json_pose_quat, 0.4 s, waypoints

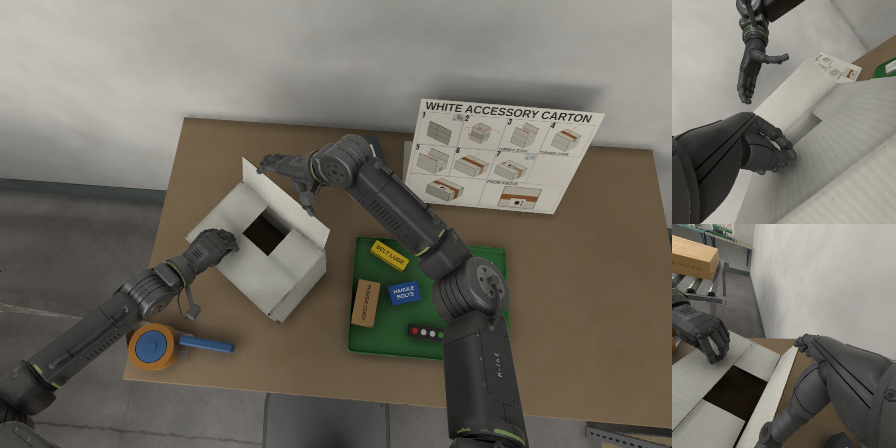R 570 67 304, -27 23 -93, 67 75 -1, 81, tips 13 -31 89, 17 110 90, 3 111 91, -11 111 88, -26 105 70. L 486 191 203, 36 -32 -88, -65 59 -48, 0, tips 12 -46 102, 20 -40 102, 2 -43 105, -11 -43 103, -24 -44 92. Base. Camera 247 -39 1066, 32 0 -95, 0 -100 0
{"right": {"position": [0.570, 0.067, 0.304], "rotation": [0.173, -0.351, -0.918, -0.062], "gripper": 0.081, "thumb": [0.013, -0.031, 0.089], "index": [0.017, 0.110, 0.090], "middle": [0.003, 0.111, 0.091], "ring": [-0.011, 0.111, 0.088], "little": [-0.026, 0.105, 0.070]}, "left": {"position": [0.486, 0.191, 0.203], "rotation": [0.102, -0.394, 0.885, -0.224], "gripper": 0.000, "thumb": [0.012, -0.046, 0.102], "index": [0.020, -0.040, 0.102], "middle": [0.002, -0.043, 0.105], "ring": [-0.011, -0.043, 0.103], "little": [-0.024, -0.044, 0.092]}, "base": [0.000, 0.000, 0.000]}

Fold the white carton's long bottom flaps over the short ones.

{"right": {"position": [0.581, 0.057, 0.303], "rotation": [0.202, -0.350, -0.912, -0.076], "thumb": [0.012, -0.031, 0.089], "index": [0.018, 0.110, 0.090], "little": [-0.026, 0.106, 0.069]}, "left": {"position": [0.487, 0.192, 0.195], "rotation": [0.096, -0.396, 0.886, -0.220], "thumb": [0.009, -0.037, 0.104], "index": [0.020, -0.041, 0.103], "middle": [0.003, -0.041, 0.106]}}
